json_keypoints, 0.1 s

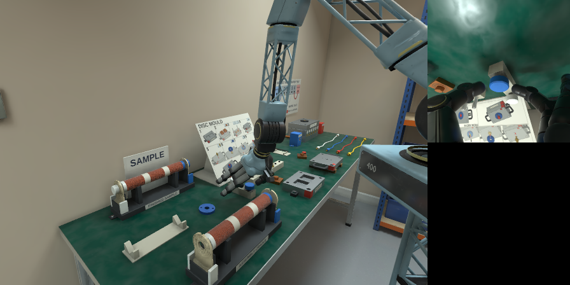R 433 -369 53, 15 -41 -90, 94 35 0, 52, tips 0 -39 164, 30 123 158, 0 36 165, -30 122 159. Base. Camera 542 486 482, 4 -96 -28, -100 -4 0
{"arm": {"points": [415.0, -320.3, 160.9, 399.8, -381.8, 52.9, 466.7, -356.5, 52.7], "thumb": [0.0, -38.9, 163.7], "index": [30.3, 123.2, 158.0], "middle": [0.0, 35.9, 164.9], "ring": [-30.3, 122.4, 159.1]}, "base": [0.0, 0.0, 0.000]}

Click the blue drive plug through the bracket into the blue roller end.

{"arm": {"points": [414.1, -319.6, 157.6, 399.6, -381.1, 49.6, 465.8, -355.8, 49.6], "thumb": [0.0, -38.0, 162.9], "index": [30.3, 124.5, 157.7], "middle": [0.0, 35.5, 163.8], "ring": [-30.3, 124.6, 156.8]}, "base": [-0.1, 0.0, 0.000]}
